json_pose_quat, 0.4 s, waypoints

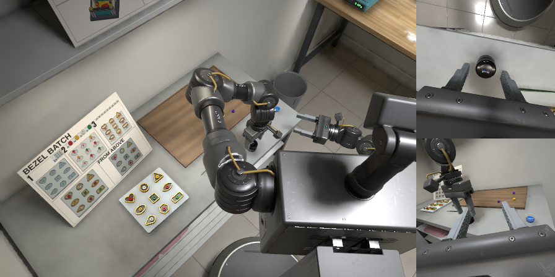R 526 -34 121, 26 97 0, 97 -26 0, 64. L 469 139 52, 0 0 -100, -69 72 0, 64. Base. Camera -264 350 1267, 52 -2 -86, 4 -100 4
{"right": {"position": [0.526, -0.034, 0.121], "rotation": [0.429, -0.562, -0.431, -0.562], "gripper": 0.064}, "left": {"position": [0.469, 0.139, 0.052], "rotation": [0.002, 0.372, -0.928, -0.001], "gripper": 0.064}, "base": [0.000, 0.000, 0.000]}

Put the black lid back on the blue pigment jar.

{"right": {"position": [0.525, -0.034, 0.121]}, "left": {"position": [0.469, 0.139, 0.122], "rotation": [0.001, 0.369, -0.929, 0.000], "gripper": 0.088}}
